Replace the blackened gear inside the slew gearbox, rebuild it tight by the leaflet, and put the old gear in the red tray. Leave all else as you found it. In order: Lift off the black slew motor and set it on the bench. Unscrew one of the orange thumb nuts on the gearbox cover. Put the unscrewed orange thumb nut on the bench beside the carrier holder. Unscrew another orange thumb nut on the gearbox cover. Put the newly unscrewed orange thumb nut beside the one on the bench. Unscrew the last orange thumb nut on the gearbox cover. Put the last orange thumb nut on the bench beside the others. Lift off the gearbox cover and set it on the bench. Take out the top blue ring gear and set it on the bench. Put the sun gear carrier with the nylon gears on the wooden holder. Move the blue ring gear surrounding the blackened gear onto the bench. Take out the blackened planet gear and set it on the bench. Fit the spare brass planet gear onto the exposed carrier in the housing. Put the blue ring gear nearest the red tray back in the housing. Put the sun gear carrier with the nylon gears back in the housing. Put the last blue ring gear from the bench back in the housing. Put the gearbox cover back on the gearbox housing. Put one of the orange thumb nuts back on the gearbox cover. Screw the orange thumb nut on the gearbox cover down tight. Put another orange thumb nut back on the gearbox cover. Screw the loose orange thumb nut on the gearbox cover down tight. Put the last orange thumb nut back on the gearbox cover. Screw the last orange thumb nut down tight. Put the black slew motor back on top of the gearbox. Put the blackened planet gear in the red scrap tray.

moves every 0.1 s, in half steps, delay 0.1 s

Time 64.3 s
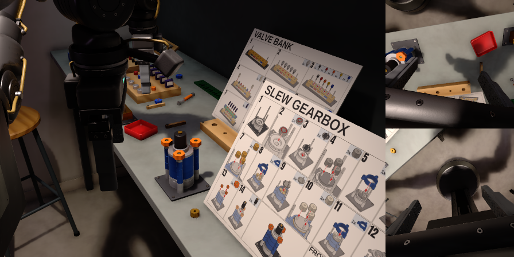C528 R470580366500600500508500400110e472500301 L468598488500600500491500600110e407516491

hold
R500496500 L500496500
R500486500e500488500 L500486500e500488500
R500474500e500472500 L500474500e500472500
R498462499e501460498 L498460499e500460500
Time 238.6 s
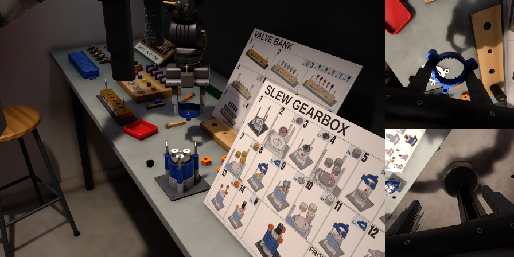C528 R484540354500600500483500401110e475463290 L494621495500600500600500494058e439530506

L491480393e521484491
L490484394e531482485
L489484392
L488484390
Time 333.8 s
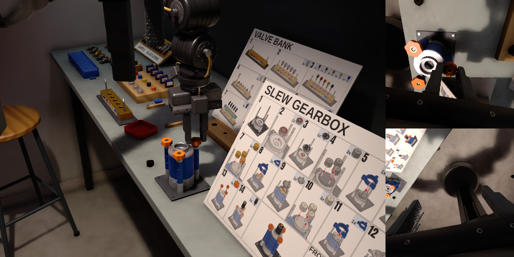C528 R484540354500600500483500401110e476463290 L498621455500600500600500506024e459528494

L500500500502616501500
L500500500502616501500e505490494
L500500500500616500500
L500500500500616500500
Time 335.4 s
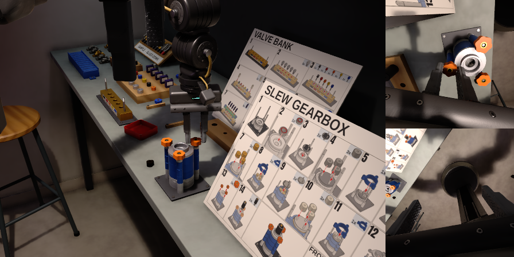C528 R484540354500600500483500401110e476462290 L498622455500600500401500513024e461523493

L500500500500604500500
L500500500500588500510
L500500500500552500506
hold
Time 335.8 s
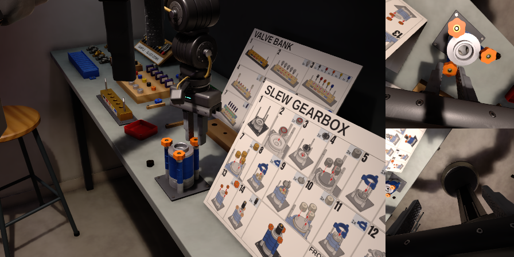C528 R484540354500600500483500401110e475463290 L498622455500600500426500567033e461522492

hold
hold
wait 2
L500500500500454500500
L498500499500408500500
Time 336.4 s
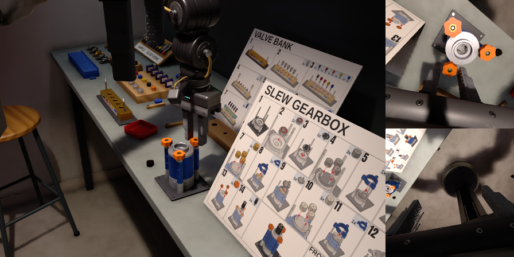C528 R484540354500600500483500401110e475463290 L498622455500600500425500566030e461522492

L498500499500384500500
L500500500500382500500e497504503
L500498500500384500500
L501498498500384500500
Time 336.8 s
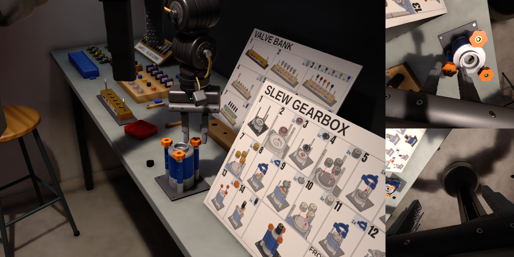C528 R484540354500600500483500401110e475463290 L498622456500600500400500491030e460524493

L500500500500384500500
L500500500500384500500
L498500499500384500500e499504502
L500500500500386500500
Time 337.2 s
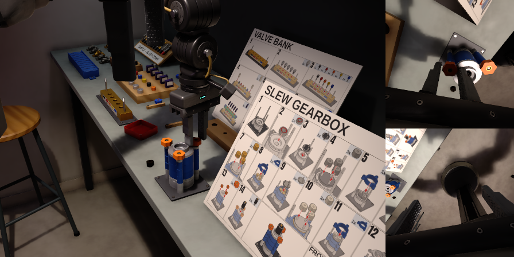C528 R484540354500600500483500401110e475463290 L498622455500600500440500420030e460526494

L500500500500384500500
L500500500500384500500
L498500499500384500500e499504502
L500498500500384500500
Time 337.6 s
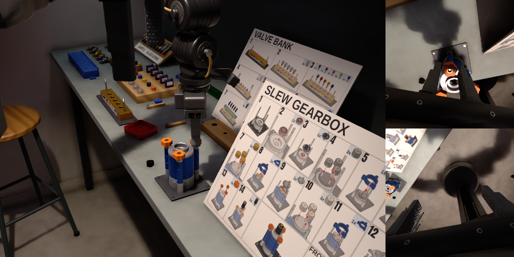C528 R484540354500600500483500401110e475463290 L498622455500600500520500402030e459528494

L501498498500386500500
L500500500500386500500
L498500499500384500500e499506502
L500500500500382500500
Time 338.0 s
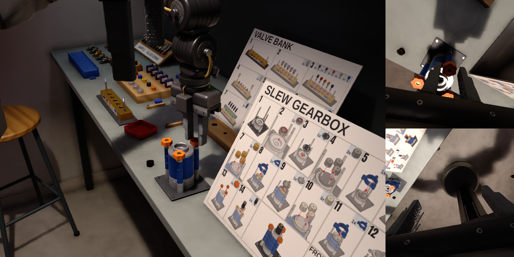C528 R484540354500600500483500401110e475463290 L498622455500600500585500448030e459529495

L500500500500384500500
L500500500500384500500e501506498
L498500499500382500500
L501498498500386500500e504488495
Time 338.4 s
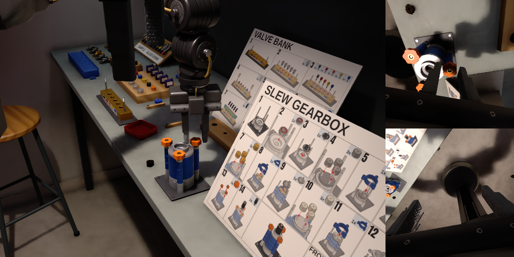C528 R484540354500600500483500401110e475463290 L498622455500600500596500529030e459530495

L498500499500382500500
L500498500500386500500e501494498
L500500500500400500500
L500498500498418499469
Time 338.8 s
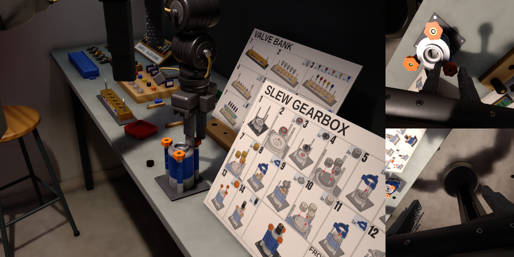C528 R484540354500600500483500401110e475463290 L498621455500600501544499590030e459529494

L500500500498452499500
L500500500499482502500
hold
L498500499500500500500
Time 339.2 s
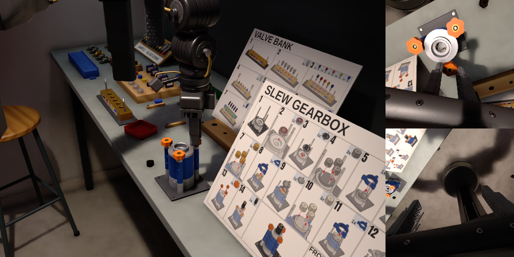C528 R484540354500600500483500401110e475463290 L498621455500600500516500599024e459530495

hold
hold
hold
hold
L498500499500546500500
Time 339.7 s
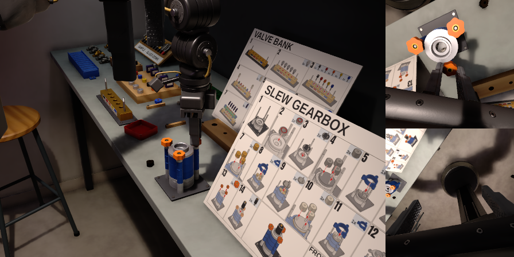C528 R484540354500600500483500401110e475463290 L498621455500600500516500599024e459530495

L498500499500592500500e503490497
L498500499500616500500
L498500499502618501500
L500500500502618501500
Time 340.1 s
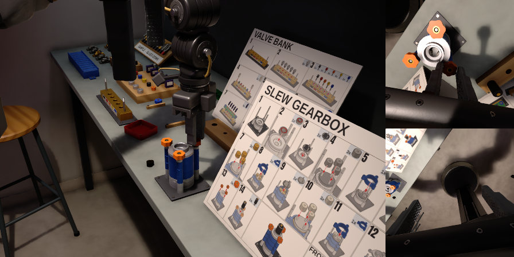C528 R484540354500600500483500401110e475463290 L498621455500600500571500571024e459529495

L500500500500618500500e503490497
L500500500500618500500
L500500500501616498500
L500500500501616498500e501490498
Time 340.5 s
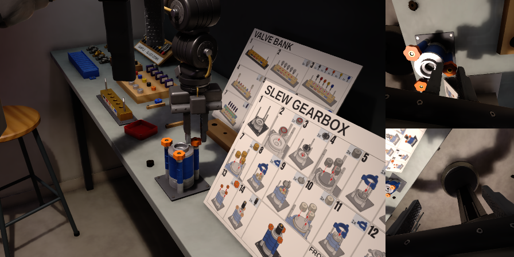C528 R484540354500600500483500401110e475463290 L498621455500600500600500495024e460527494

L500500500500616500500
L500500500500616500500
L500500500500618500500
L500500500500616500500e503488497
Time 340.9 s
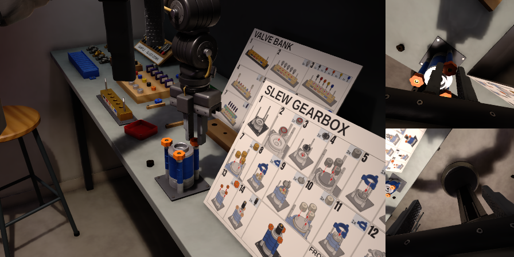C528 R484540354500600500483500401110e476463290 L498621455500600500563500422024e460526494

L500500500500616500500
L500500500500616500500
L500500500500618500500
L500500500500618500500e502486494
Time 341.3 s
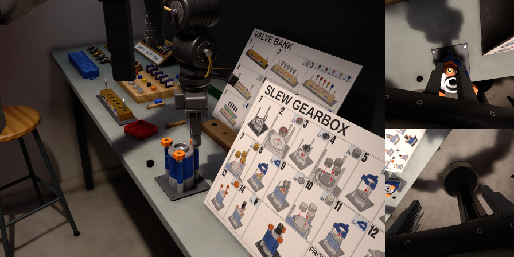C528 R484540354500600500483500401110e476462290 L498622455500600500485500401024e460524493

L500500500500616500500
L500500500500616500500e497506503
L500500500500616500500
L500500500500618500500
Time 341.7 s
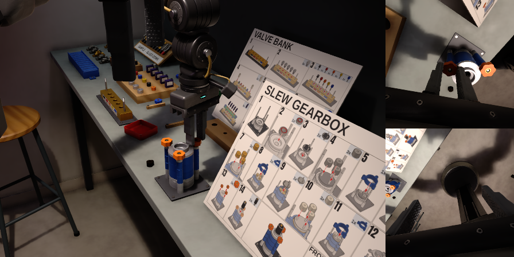C528 R484540354500600500483500401110e475463290 L498622455500600500417500445024e460524493

L500500500500618500500
L500500500500616500500
L500500500500614500500e503490497
L500500500500602500500
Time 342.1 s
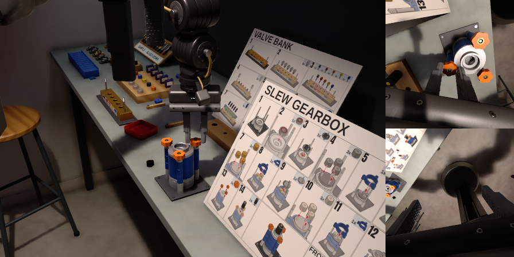C528 R484540354500600500483500401110e476463290 L498622455500600500403500525024e461522493

L498500499500584500510
L498500499500548500507
hold
hold
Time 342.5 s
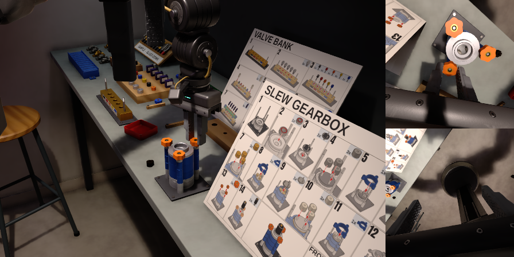C528 R484540354500600500483500401110e476463290 L498622455500600500427500568031e461522492

hold
hold
hold
L500500500500454500500
L500500500500408500500e499504502
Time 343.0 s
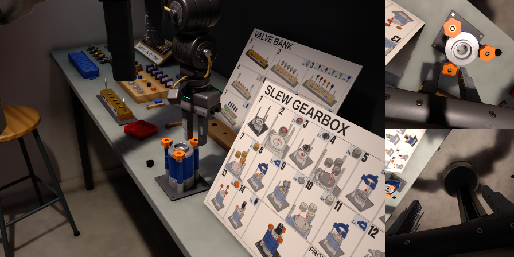C528 R484540354500600500483500401110e476462290 L498622455500600500425500566031e461522492

L500500500500386500500
L500498500500382500500
L500500500500384500500e497506503
L500500500500384500500
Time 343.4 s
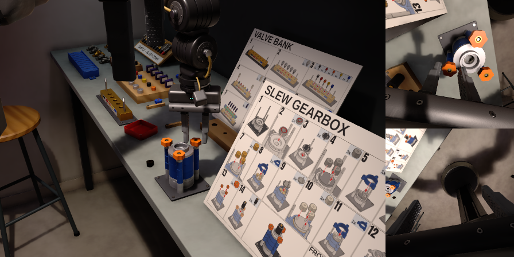C528 R484540354500600500483500401110e476463290 L498622455500600500400500491031e460524493

L500500500500382500500
L500500500500384500500
L500500500500382500500e499506502
L501500498501384498500
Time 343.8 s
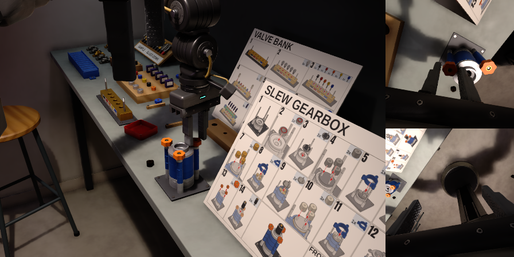C528 R484540354500600500483500401110e475463290 L498622455500600500440500420031e460525494

L500500497500384500500
L498500499500384500500
L499498502500382500500e496504505
L500500500500384500500
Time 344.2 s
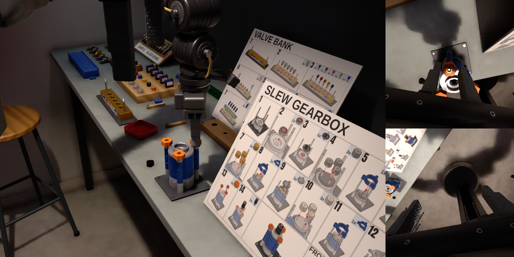C528 R484540354500600500483500401110e476463290 L498622455500600500519500402031e460527494

L500500500500382500500
L500500500500382500500
L500498500500384500500e497502503
L500500500500384500500
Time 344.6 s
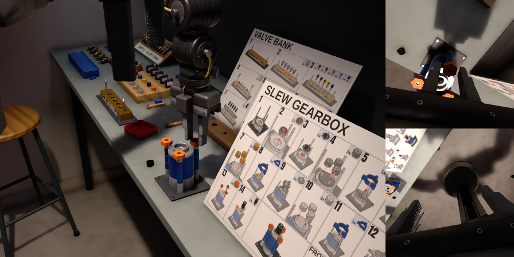C528 R484540354500600500483500401110e476462290 L498622456500600500586500448031e459529495

L501500498500382500500
L498500499500382500500
L498500499500386500500e497502503
L500500500500384500500e501492498
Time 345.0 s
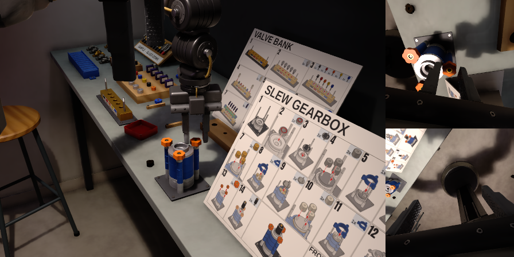C528 R484540354500600500483500401110e476463290 L498622455500600500596500530031e459530495

L500500500500384500500e504486495
L500498500500388500500
L501500498500406500500
L500500500498426499469
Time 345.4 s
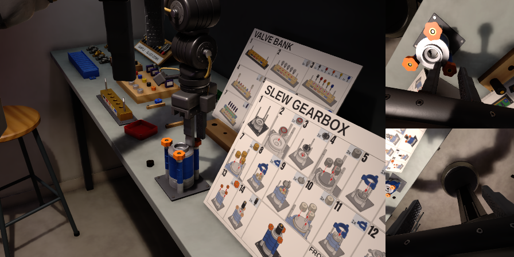C528 R484540354500600500483500401110e475463290 L498622455500600501545499590031e459529494

L500500500498458499500
L497500500500484500500
L500500500
hold
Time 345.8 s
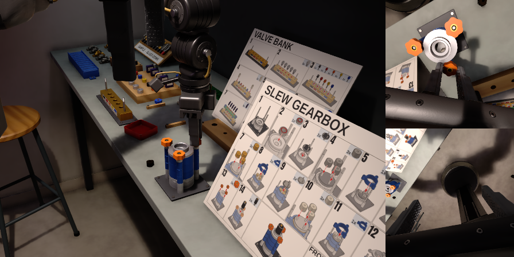C528 R484540354500600500483500401110e475463290 L499622455501600500519500598024e459530495

hold
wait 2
L500500500500546500500e503492497
L500500500500592500500
L500500500502614501500
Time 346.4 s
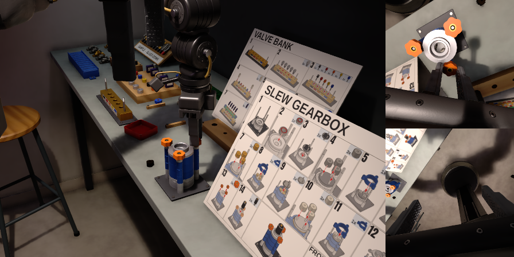C528 R484540354500600500483500401110e476463290 L499622455500600500540500592024e459529495

L500500500502616501500e503490500
L500500500500616500500
L500500500500614500500
L500500500500616500500e500490500
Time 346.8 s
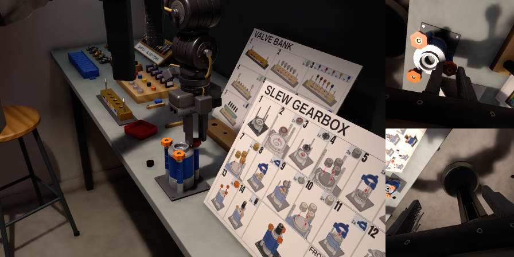C528 R484540354500600500483500401110e476462290 L498622455500600500595500532024e460528494

L500500500501618498500
L500500500501616498500
L500500500501618498500e500490497
L500500500500616500500
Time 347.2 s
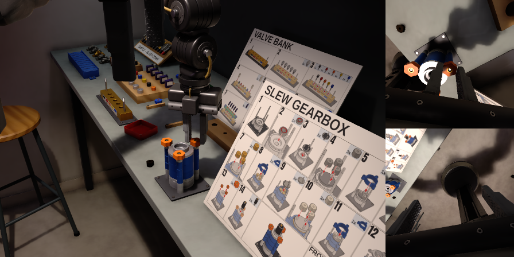C528 R484540354500600500483500401110e476463290 L498622455500600500587500451024e460526494

L502500501500614500500
L502500501500614500500e503488497
L502500501500618500500
L502500501501616498500
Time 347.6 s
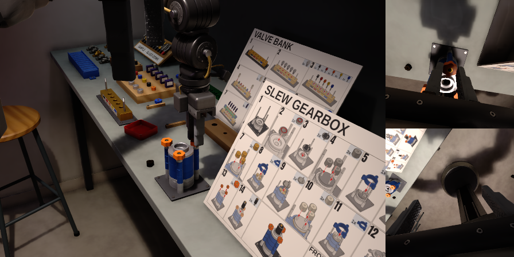C528 R484540354500600500483500401110e475463290 L498622455500600500522500403024e460524493

L500500500501616498500
L501500498500618500500
L501500498500618500500e502504501
L501500498501618498500
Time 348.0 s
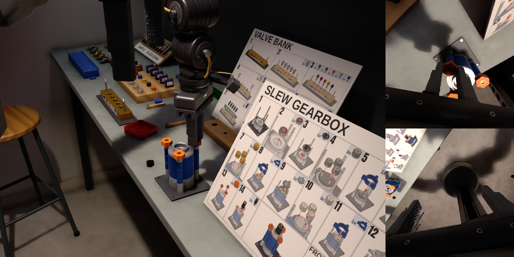C528 R484540354500600500483500401110e476463290 L498622455500600500443500418024e460524493

L501500498501616498500
L501500498500616500500
L501500498500616500500
L501500498500616500500e500504500
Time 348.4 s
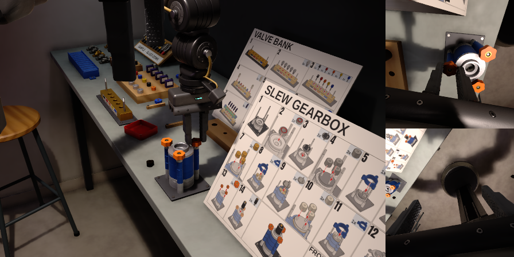C528 R484540354500600500483500401110e476462290 L498622456500600500401500487024e461523493

L500500500500614500500
L500500500500598500500
L500500500500576500510
L500500500500542500506
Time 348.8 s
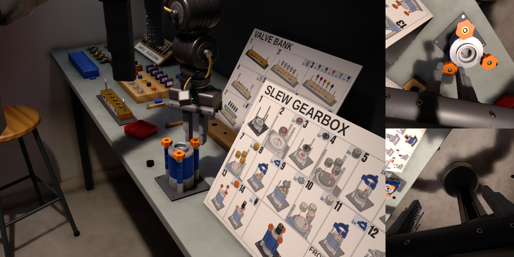C528 R484540354500600500483500401110e476463290 L498622456500600500419500558024e461524493

hold
hold
hold
hold
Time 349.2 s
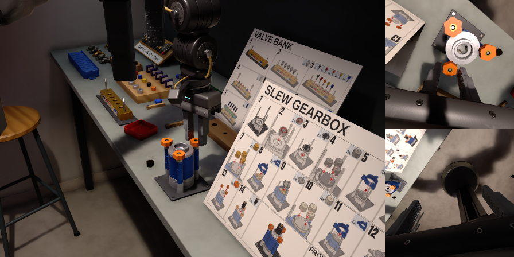C528 R484540354500600500483500401110e476463290 L499622456500600500427500568030e461523493

hold
L498500499500454500500
L498500499500408500500
L500500500500386500500
L501498498500384500500e497504503
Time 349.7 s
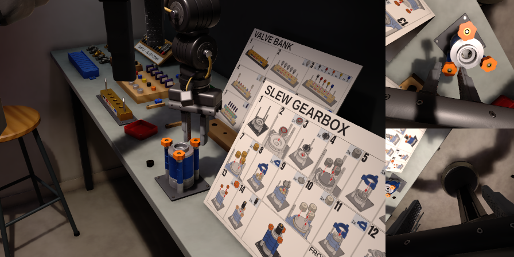C528 R484540354500600500483500401110e476463290 L498622455500600500403500522030e460525493

L501498498500382500500
L498498499500384500500
L500500500500382500500e497506503
L500500500500384500500
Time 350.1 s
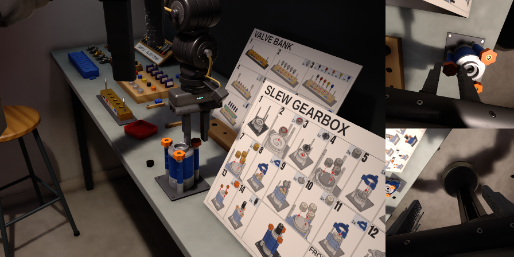C528 R484540354500600500483500401110e475463290 L498622455500600500419500442030e460527494

L500500500501386498500
L498500499500384500500
L500500500500384500500e497506503
L500500500500384500500
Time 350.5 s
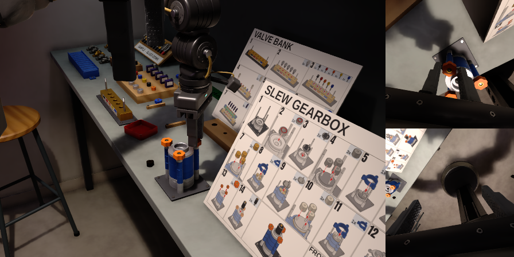C528 R484540354500600500483500401110e475463290 L498622455500600500487500401030e459528494

L500498500500382500500
L500498500500382500500e499504502
L500500500500384500500
L498500499500384500500
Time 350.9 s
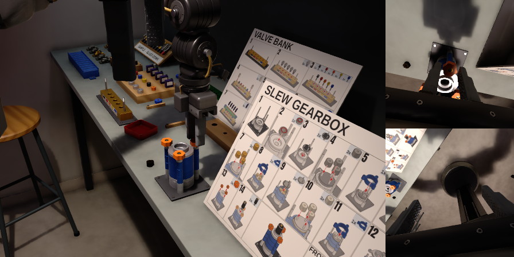C528 R484540354500600500483500401110e475463290 L498622455500600500566500425030e459530495

L498500499500386500500
L500500500500382500500e503488497
L500500500500384500500
L501498498500384500500e503492497
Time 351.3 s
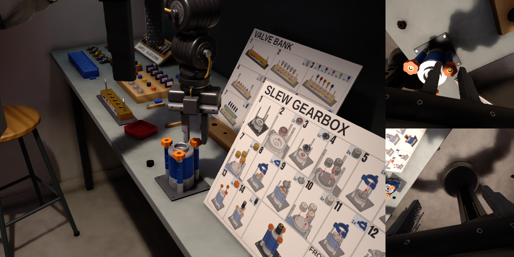C528 R484540354500600500483500401110e475463290 L498622455500600500600500499030e459529495

L498500499500384500500
L500500500500382500500
L500500500498382499500
L500500500498386499500e499492502
